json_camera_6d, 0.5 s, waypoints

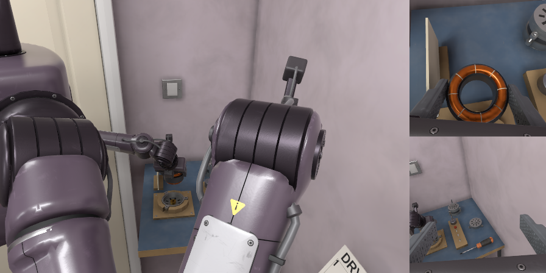R 124 -13 514, 19 -8 98, 98 13 -18, 110. L -122 143 1136, 4 43 90, 100 5 -7, 77. Base. Camera 707, 1 -91 -42
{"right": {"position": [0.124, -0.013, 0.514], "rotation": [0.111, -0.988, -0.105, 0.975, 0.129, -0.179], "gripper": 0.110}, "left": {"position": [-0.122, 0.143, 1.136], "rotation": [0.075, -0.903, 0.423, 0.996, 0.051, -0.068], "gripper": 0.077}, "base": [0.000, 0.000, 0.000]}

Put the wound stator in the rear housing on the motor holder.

{"right": {"position": [0.124, -0.013, 0.514], "rotation": [0.111, -0.988, -0.106, 0.975, 0.128, -0.179], "gripper": 0.110}, "left": {"position": [-0.164, 0.172, 1.067], "rotation": [0.386, -0.858, 0.339, 0.871, 0.218, -0.440], "gripper": 0.067}, "base": [0.000, 0.000, 0.000]}
